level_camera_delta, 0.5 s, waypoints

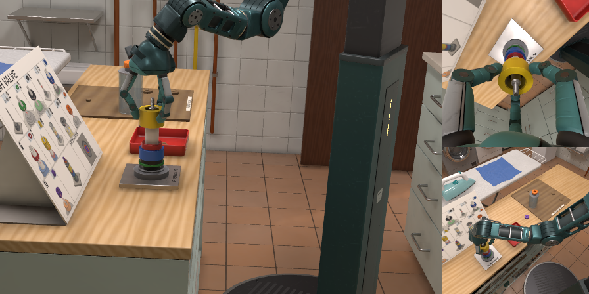R -132 460 1565, 0 100 0, 99 0 15, 49, tips 0 -33 152, 29 17 152, -29 17 152. Base. Camera 618, 1 32 95, 100 -4 0

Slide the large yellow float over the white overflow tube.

R500539500500500500485t500508498i490494497m510494497 B500500500
